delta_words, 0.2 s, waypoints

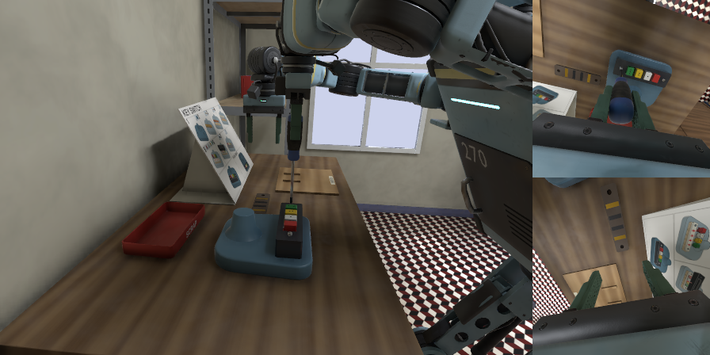R -2 182 905, 1 100 0, -100 1 10, 66. L 65 123 686, 1 100 0, -5 0 -100, 29. Base. Camera 364, 1 31 95, 100 -2 0

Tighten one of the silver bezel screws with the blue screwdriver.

R near 1 tipaway 0 L away 1 ccw 54 close 29 B500500500
